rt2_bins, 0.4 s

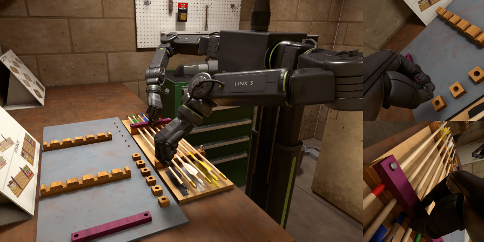R 392 -194 55, 40 2 -92, -3 100 1, 8, tips 13 26 104, 13 55 105, 5 38 53, -8 35 47, -18 34 43. L 495 217 113, 0 0 -100, -100 1 0, 0, tips 13 -38 103, 20 -45 105, 4 -41 104, -8 -35 50, -18 -34 46. Base. Camera 716 748 445, -41 -84 -36, -90 43 1

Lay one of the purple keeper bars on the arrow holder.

0 128 128 128 128 128 128 213 126 112 133 125 144 132 128 128 129 128 128 128 128 127 129 128 128 128 128 128 128 253 128 128 128 128 128 128 129 128 128 128 128 128 128 128 128 128 128 128
